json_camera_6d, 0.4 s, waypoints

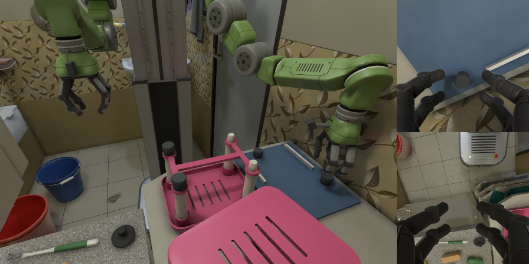R -301 -70 576, 1 84 54, 98 -10 15, 39, tips 18 -28 147, 18 27 146, -18 27 146, -18 -27 146. L 372 88 592, 1 84 55, 17 -54 82, 52, tips 18 34 147, 18 -34 147, -18 -34 147, -18 34 147. Base. Camera 487, -1 -84 -55
{"right": {"position": [-0.301, -0.070, 0.576], "rotation": [-0.178, -0.534, 0.826, 0.984, -0.103, 0.145], "gripper": 0.039, "thumb": [0.018, -0.028, 0.147], "index": [0.018, 0.027, 0.146], "middle": [-0.018, 0.027, 0.146], "ring": [-0.018, -0.027, 0.146]}, "left": {"position": [0.372, 0.088, 0.592], "rotation": [-0.986, -0.087, 0.144, 0.168, -0.543, 0.823], "gripper": 0.052, "thumb": [0.018, 0.034, 0.147], "index": [0.018, -0.034, 0.147], "middle": [-0.018, -0.034, 0.147], "ring": [-0.018, 0.034, 0.147]}, "base": [0.000, 0.000, 0.000]}

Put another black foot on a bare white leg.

{"right": {"position": [-0.300, -0.070, 0.576], "rotation": [-0.178, -0.534, 0.827, 0.984, -0.104, 0.145], "gripper": 0.040, "thumb": [0.018, -0.028, 0.147], "index": [0.018, 0.028, 0.146], "middle": [-0.018, 0.028, 0.146], "ring": [-0.018, -0.028, 0.146]}, "left": {"position": [0.372, 0.134, 0.622], "rotation": [-0.986, -0.088, 0.144, 0.169, -0.539, 0.825], "gripper": 0.047, "thumb": [0.018, 0.032, 0.146], "index": [0.018, -0.032, 0.146], "middle": [-0.018, -0.032, 0.146], "ring": [-0.018, 0.032, 0.147]}, "base": [0.000, 0.000, 0.000]}
